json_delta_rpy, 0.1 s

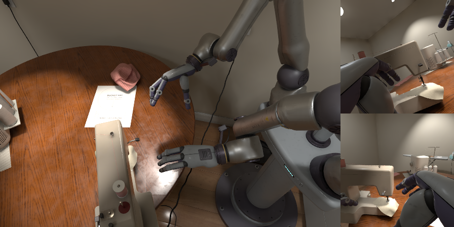R 531 -187 250, 32 57 -76, 95 -21 24, 106, tips 16 -12 136, 28 115 137, 6 116 138, -18 116 134. L 573 -23 154, 64 -26 -72, -76 -8 -64, 78, tips 17 -4 137, 27 -98 138, 5 -99 138, -16 -100 134. Camera 648 291 811, -14 -61 -78, -97 26 -2

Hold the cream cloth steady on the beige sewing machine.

{"right": {"position": {"x": 8.4, "y": 5.4, "z": -7.0}, "rotation": {"roll": -2.5, "pitch": -2.5, "yaw": 1.3}}, "left": {"position": {"x": 9.4, "y": -3.4, "z": -7.3}, "rotation": {"roll": 1.6, "pitch": 0.0, "yaw": -1.1}}}
